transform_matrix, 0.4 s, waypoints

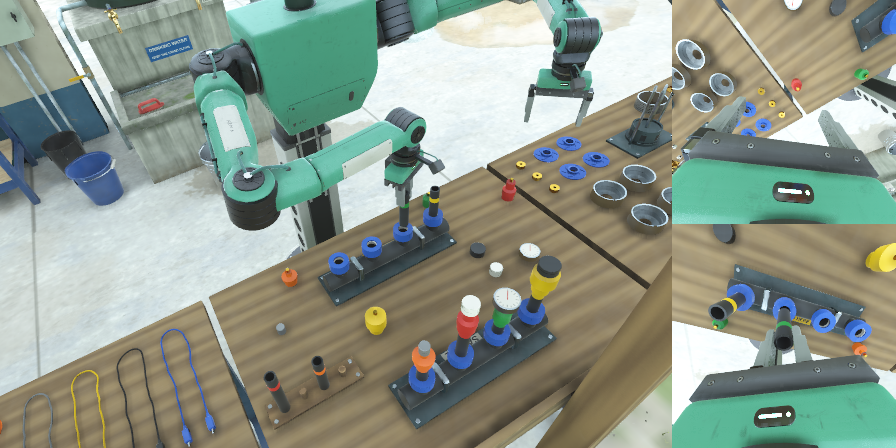R 431 49 220, 1 -1 -100, 45 -89 1, 24. L 491 455 319, 0 0 -100, -73 -69 0, 108. Base. Camera 1093 -414 983, -64 26 -72, 47 87 -11
right matrix: 0.894 0.448 0.006 0.431 0.448 -0.894 -0.006 0.049 0.003 0.008 -1.000 0.220; gripper: 0.024
left matrix: 0.687 -0.727 0.002 0.491 -0.727 -0.687 -0.001 0.455 0.001 -0.001 -1.000 0.319; gripper: 0.108
base: 0.000 0.000 0.000

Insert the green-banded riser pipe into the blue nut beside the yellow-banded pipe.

right matrix: 0.893 0.449 0.007 0.431 0.449 -0.893 -0.008 0.049 0.003 0.010 -1.000 0.216; gripper: 0.018
